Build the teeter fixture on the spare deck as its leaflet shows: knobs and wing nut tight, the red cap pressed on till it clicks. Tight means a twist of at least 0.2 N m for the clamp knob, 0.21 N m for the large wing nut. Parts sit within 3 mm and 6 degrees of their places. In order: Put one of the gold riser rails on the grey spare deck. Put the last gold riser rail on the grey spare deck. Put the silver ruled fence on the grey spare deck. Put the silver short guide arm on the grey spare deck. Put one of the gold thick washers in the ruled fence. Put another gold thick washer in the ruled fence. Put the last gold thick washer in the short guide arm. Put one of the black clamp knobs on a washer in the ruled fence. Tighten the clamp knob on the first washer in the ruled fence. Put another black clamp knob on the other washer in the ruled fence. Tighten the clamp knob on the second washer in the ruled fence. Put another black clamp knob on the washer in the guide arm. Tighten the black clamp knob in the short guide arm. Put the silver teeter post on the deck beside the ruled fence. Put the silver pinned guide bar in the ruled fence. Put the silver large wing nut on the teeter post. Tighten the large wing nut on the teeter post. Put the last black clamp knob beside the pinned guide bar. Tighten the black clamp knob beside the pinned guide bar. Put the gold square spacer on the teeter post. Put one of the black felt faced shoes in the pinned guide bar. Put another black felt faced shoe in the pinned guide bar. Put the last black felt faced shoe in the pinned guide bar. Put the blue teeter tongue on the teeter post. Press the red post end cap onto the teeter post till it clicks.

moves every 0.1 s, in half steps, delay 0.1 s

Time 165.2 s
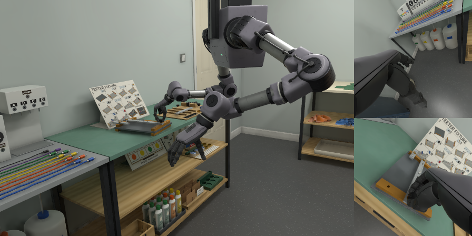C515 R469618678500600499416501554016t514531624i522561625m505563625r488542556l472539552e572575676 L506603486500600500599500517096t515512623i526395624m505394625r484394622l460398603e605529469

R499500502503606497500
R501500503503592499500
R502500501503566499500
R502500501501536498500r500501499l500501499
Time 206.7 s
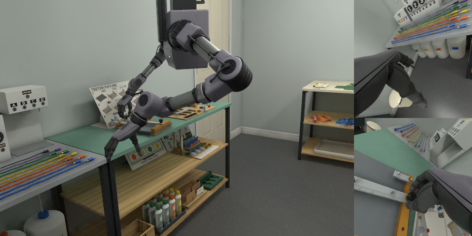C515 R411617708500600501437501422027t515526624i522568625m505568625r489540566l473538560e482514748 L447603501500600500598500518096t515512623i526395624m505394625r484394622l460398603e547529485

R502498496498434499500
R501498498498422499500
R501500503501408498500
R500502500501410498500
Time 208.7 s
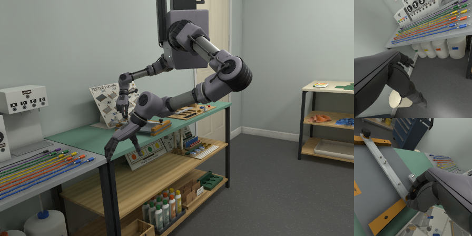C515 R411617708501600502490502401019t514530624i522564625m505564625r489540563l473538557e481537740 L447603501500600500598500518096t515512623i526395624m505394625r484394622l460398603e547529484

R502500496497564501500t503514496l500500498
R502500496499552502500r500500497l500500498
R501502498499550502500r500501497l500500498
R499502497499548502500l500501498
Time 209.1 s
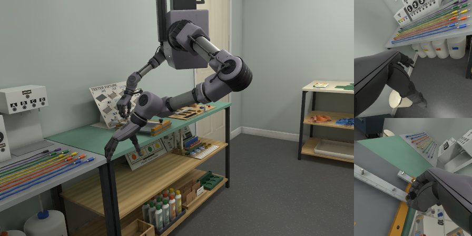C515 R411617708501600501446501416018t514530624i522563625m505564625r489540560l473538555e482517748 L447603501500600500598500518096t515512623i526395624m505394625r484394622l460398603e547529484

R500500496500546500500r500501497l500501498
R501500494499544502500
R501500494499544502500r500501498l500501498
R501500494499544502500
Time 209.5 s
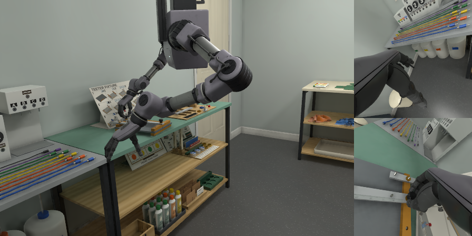C515 R411617708501600500421501439018t514530624i522563624m505563625r488541557l473539553e487517748 L447603501500600500598500518096t515512623i526395624m505394625r484394622l460398603e547529485

R500500496499552502500
R500500496499576502500
R497500497499598502500
R497500497501610503500
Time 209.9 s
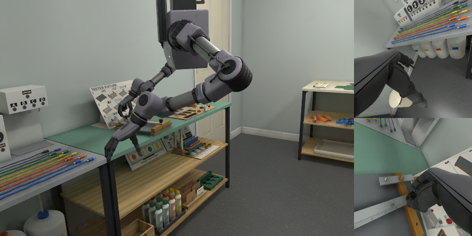C515 R411617708501600500402501483018t514530624i522563624m505564625r488542556l472539551e500530743 L447603502500600500598500518096t515512623i526395624m505394625r484394622l460398603e547529485

R496500498502612501500
R496500498500614500500
R496500498502610501500
R496500498502612501500
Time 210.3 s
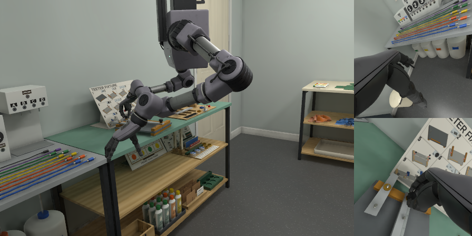C515 R410617708500600498420501560018t514530624i522563624m505563625r488542556l472539551e511561717 L447603501500600500598500518096t515512623i526395624m505394625r484394622l460398603e547529485

R496500498503610499500
R497500501501594498500
R498500499501570498500
R500500500503538499500
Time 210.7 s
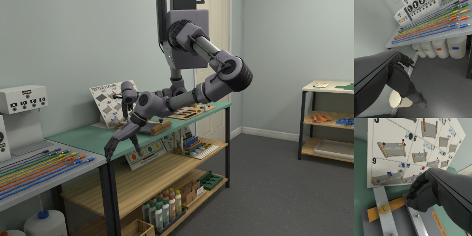C515 R410617708499600499481501598017t514531624i522563624m505564625r488542556l472539551e498577692 L447603501500600500598500518096t515512623i526395624m505394625r484394622l460398603e547529485

hold
Ri500495499m500492497r500501500l500501499
Rt502508498i500497500m500494498
Rt501506499i500498500m500496499
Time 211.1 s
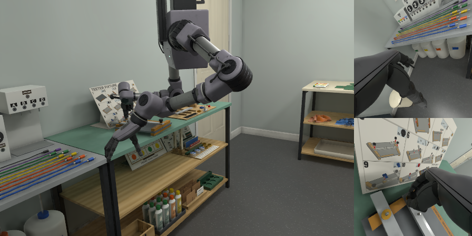C515 R410617708499600500491500600017t514531624i522563624m505564625r488543556l472540551e494579688 L447603501500600500598500518096t515512623i526395624m505394625r484394622l460398603e547529485

Rt500502500i500499500m500499500r500499500l500499501
R500500500500498500500t499500500i500500499m500501500
R500500500500496500500
R500500500500488500500t500500499i500501500m500501500
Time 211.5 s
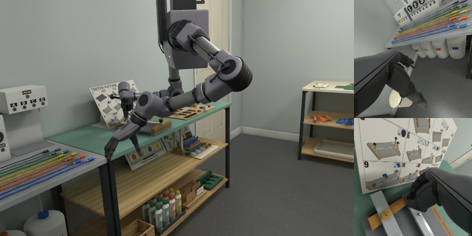C515 R410617708499600500490500600020t514529624i522564625m505565625r488542556l472539551e494579688 L447603501500600500598500518096t515512623i526395624m505394625r484394622l460398603e547529485

R500500500500462500500t500499500i500501500m500501500
R500500500500432500500t501498500i500502500m500502500
R503500499500410500500
R503500499500396500500i500501500
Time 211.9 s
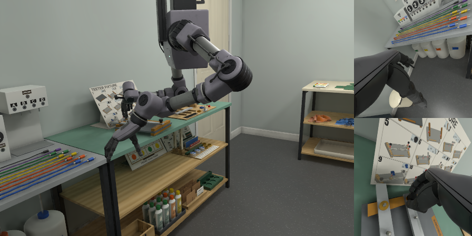C515 R410617708500600500456500590023t514528624i522566624m505567625r488542556l472539552e501576693 L447603501500600500598500518096t515512623i526395624m505394625r484394622l460398603e547529484

R503500499498388499500t500498500r500499503l500499502
R503498499497386501500i500501501r500499505l500499505
R503498499497386501500m500501500r500499507
R503498497497390501500i500501501r500499506l500499505
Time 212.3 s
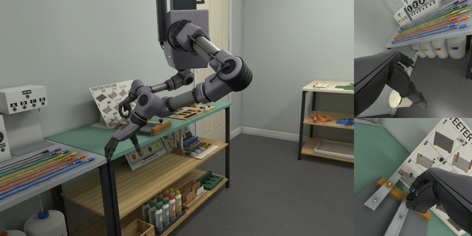C515 R410617708501600501404500529026t515526624i522567625m505568625r488541560l473538555e511558721 L447603501500600500598500518096t515512623i526395624m505394625r484394622l460398603e547529484

R501498498496398500500i500501500r500499505
R503500499496402498500l500500503
R500500500497418501500
R499500502497442501500l500500501
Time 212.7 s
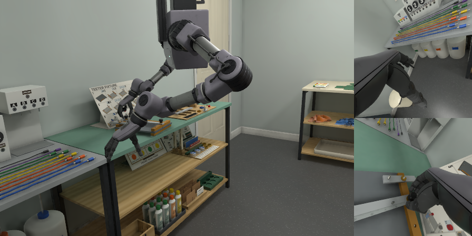C515 R411617707501600501410501456027t515526624i522568625m505568625r489540565l473538559e498528744 L447603501500600500598500518096t515512623i526395624m505394625r484394622l460398603e547529484

R499500502498454499500
R498500504501456498500
R499500502501454498500
R502498501501448498500
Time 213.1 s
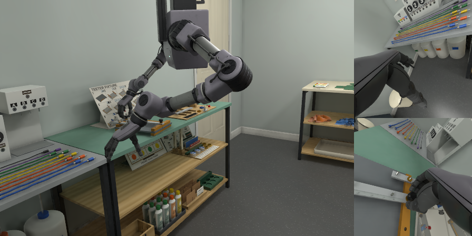C515 R411617708500600501432501427027t515526624i522568625m505568625r489540566l473538560e485516748 L447603501500600500598500518096t515512623i526395624m505394625r484394622l460398603e547529485

R503498499500442500500
R501498498498436499500
R501498498499428497500
R500498500499414497500
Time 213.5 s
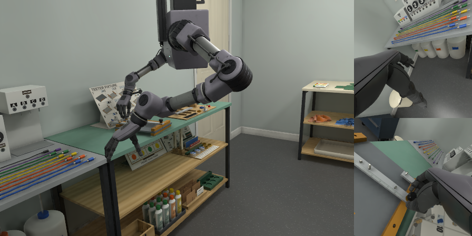C515 R411617708500600500470500405027t515526624i522568625m505569625r489540566l473538560e483523746 L447603501500600500598500518096t515512623i526395624m505394625r484394622l460398603e547529485

R500500500501406498500
R500502500501414498500
R500502500501430498500
R499500502502462496500
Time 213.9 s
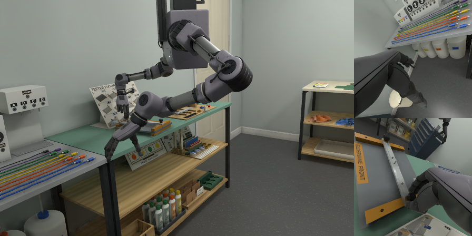C515 R411617708499600499532500405028t515525624i522568625m505569625r489540566l473538560e478545735 L447603501500600500598500518096t515512623i526395624m505394625r484394622l460398603e547529485

R502500501503488497500
hold
hold
Rt500502500i500498500m500498500
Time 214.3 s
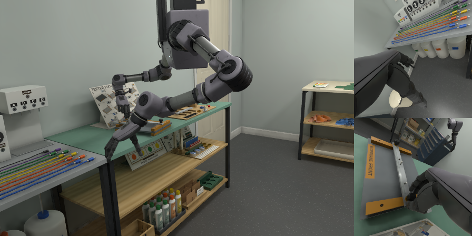C515 R411617708500600501542500409028t515525624i522568625m505569625r489540566l473538560e475550730 L447603501500600500598500518096t515512623i526395624m505394625r484394622l460398603e547529485

R499500502500502500500t500505500i500495500m500495500
R500500500500506500500m500495500
R500500500500512500500t500501500i500498500m500498500
R501502498500536500500t501504499m500500499l500500499
R501502498500564500500t501509498i500498499m500498499r500500498l500500498
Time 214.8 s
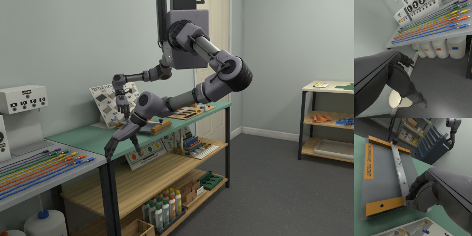C515 R411616708500600501538500407021t514528625i522564625m505564625r489540566l473538560e476549731 L447603501500600500598500518096t515512623i526395624m505394625r484394622l460398603e547529485

R503500499500586500500t501509498m500498499r500500497l500500497
R503500497499596502500t502510497i500497499m500497499
R502500496499584502500t502509497i500497499m500496498r500500497l500500498
R499500497497564501500t502510497i500497499m500495498r500500497l500500498
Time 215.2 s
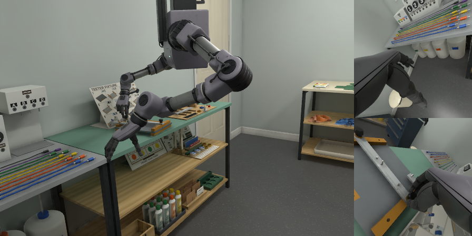C515 R411617708501600501481502402018t514530624i522563625m505564625r489540563l473538557e483530743 L447603501500600500598500518096t515512623i526395624m505394625r484394622l460398603e547529484

R499500497497554501500i500496499m500493498l500500498
R498500499499552502500t501511497i500495499m500493498r500500497l500500498
R498500499501548503500l500501498
R499500497499544502500r500501497l500501498
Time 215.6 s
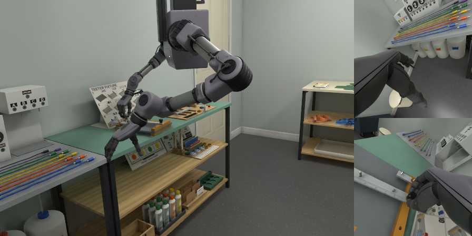C515 R411617708501600500440501420017t515531623i522563625m505564625r489540560l473538555e482515748 L447603501500600500598500518096t515512623i526395624m505394625r484394622l460398603e547529484

R499500497497544501500t500512497l500501498
R499498497499546502500
R499500497502546501500r500501499l500501498
R498500499500554500500
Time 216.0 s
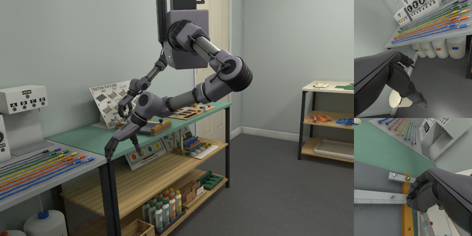C515 R411617708501600500418501443017t514531624i522562625m505564625r488541557l473539552e490520747 L447603501500600500598500518096t515512623i526395624m505394625r484394622l460398603e547529485

R498500499500580500500
R498500499501602503500t503512497m500492497r500502499l500501500
R498500499501612503500
R497500501500612500500
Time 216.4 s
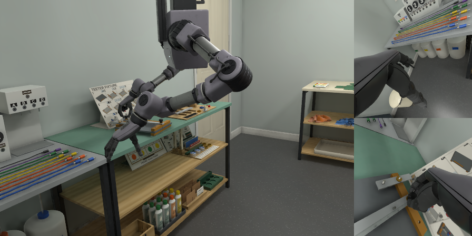C515 R411617707501600499400501496017t514531624i522562625m505564625r488542556l472540551e506539737 L447603501500600500598500518096t515512623i526395624m505394625r484394622l460398603e547529485

R497502501501614498500
R497500501503614499500
R497500501503614499500
R500502500501606498500t500512497
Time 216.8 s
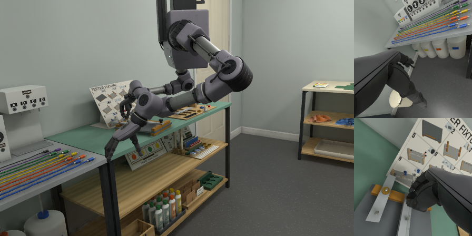C515 R410617708499600499430500571017t515531624i522562625m505564625r488543556l472540551e509569706 L447603501500600500598500518096t515512623i526395624m505394625r484394622l460398603e547529485

R500500500501588498500
R500500500502562496500
R500500500502532496500
hold
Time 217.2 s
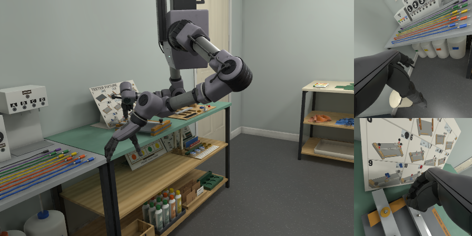C515 R410617708498600500487500599017t515531624i522562625m505564625r488543556l472540551e495578689 L447603501500600500598500518096t515512623i526395624m505394625r484394622l460398603e547529485

R503500499
hold
Rt500506498i500497499m500495498
Rt500501500i500499500m500499500
R503500499498498499500t500499500i500501500m500501500
